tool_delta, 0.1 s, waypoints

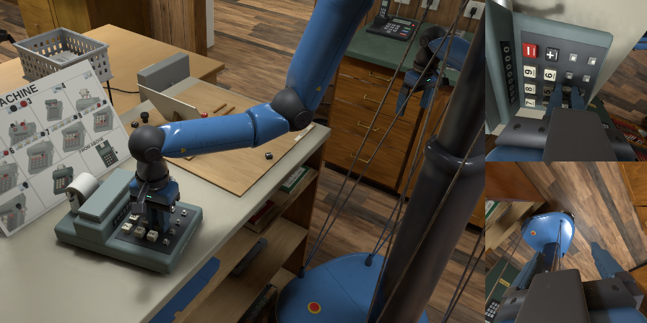R 551 691 1170, 0 100 0, 88 0 47, 94. L -172 722 682, 0 100 0, 94 0 -33, 18. Base. Camera 1636, 2 62 79, 100 -3 0

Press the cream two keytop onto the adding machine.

R500500500500500500500 L500500498500500499482 B500500500
